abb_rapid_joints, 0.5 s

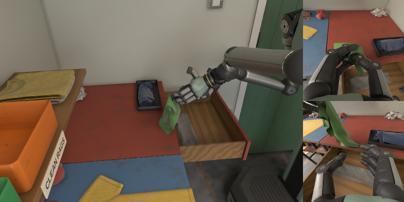R joints -15 -3 13 127 -39 -37 104, 549 -177 904, 89 31 -34, 33 -94 1, 35, tips 0 -27 145, 23 26 146, 0 26 147, -23 25 147. L joints 98 17 -107 101 -52 -48 -117, 679 -23 993, 82 -16 -55, -20 -98 0, 0, tips 0 2 142, 23 1 142, 0 -14 147, -23 0 143. Torso joints 715. Base. Camera 839 796 1511, -5 -84 -54, -100 8 -3
T_ROB_R: MoveAbsJ [-15.4,-3.5,12.9,127.2,-39.2,-37.1,103.9], vmax, fine, tool0;
T_ROB_R: g_MoveTo 35.0;
T_ROB_R: Set_thumb [0.0,-27.1,145.2];
T_ROB_R: Set_index [23.0,25.7,146.4];
T_ROB_R: Set_middle [0.0,25.6,146.8];
T_ROB_R: Set_ring [-23.0,25.2,146.6];
T_ROB_L: MoveAbsJ [98.1,17.0,-107.2,101.2,-51.6,-48.3,-117.0], vmax, fine, tool0;
T_ROB_L: g_MoveTo 0.0;
T_ROB_L: Set_thumb [0.0,2.3,141.6];
T_ROB_L: Set_index [23.0,0.8,142.3];
T_ROB_L: Set_middle [0.0,-13.5,147.0];
T_ROB_L: Set_ring [-23.0,0.3,142.5];
Set_torso [715.3];
Set_base [0.0,0.0,0.0];

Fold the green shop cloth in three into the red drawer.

T_ROB_R: g_MoveTo 35.3;
T_ROB_R: Set_thumb [0.0,-27.0,145.1];
T_ROB_R: Set_index [23.0,25.8,146.3];
T_ROB_R: Set_middle [0.0,25.7,146.8];
T_ROB_R: Set_ring [-23.0,25.0,146.5];
T_ROB_L: MoveAbsJ [103.3,17.9,-102.0,102.8,-57.9,-42.0,-115.8], vmax, fine, tool0;
T_ROB_L: Set_thumb [0.0,-8.4,135.4];
T_ROB_L: Set_index [23.0,0.9,142.2];
T_ROB_L: Set_middle [0.0,0.1,142.3];
T_ROB_L: Set_ring [-23.0,0.8,142.3];
Set_base [-0.1,-0.1,0.0];
